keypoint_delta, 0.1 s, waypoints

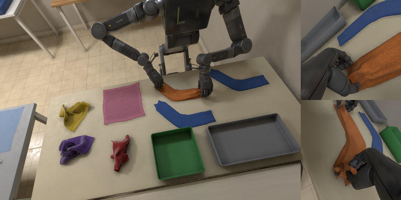R -31 894 639, 0 100 0, 71 0 -70, 2, tips 17 45 119, 20 62 124, 4 62 124, -13 62 122, -28 63 109. L 258 889 552, 0 100 0, -16 0 99, 50, tips 15 -14 124, 21 -79 125, 4 -79 125, -12 -79 122, -27 -81 110. Base. Camera 910, -9 87 49, 99 10 0

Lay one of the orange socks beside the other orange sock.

R503502496501501498495501505t501516493i500485495m500493498r500497499l500497499 L500500500500501503500501494t500500500i500500500m500500500r500500500l500500500 B500501500
